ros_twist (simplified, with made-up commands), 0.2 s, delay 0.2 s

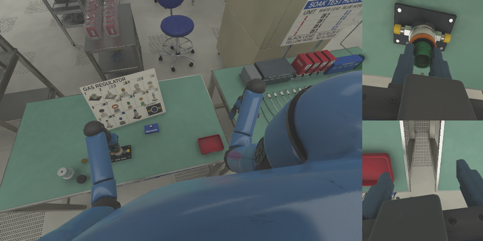R 385 -496 177, 0 0 -100, 0 -100 0, 94. L 491 196 109, 0 0 -100, -17 -98 0, 26. Base. Camera 91 -25 916, 45 -19 -87, -39 -92 0

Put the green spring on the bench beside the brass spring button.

right_twist: {linear: {x: 0.000, y: 0.000, z: 0.000}, angular: {x: 0.00, y: 0.00, z: 0.00}}
right_gripper: {position: 0.094}
left_twist: {linear: {x: 0.014, y: 0.032, z: 0.060}, angular: {x: 0.00, y: 0.00, z: 0.00}}
left_gripper: {position: 0.001}
cmd_vel: {linear: {x: 0.000, y: 0.000}, angular: {z: 0.00}}
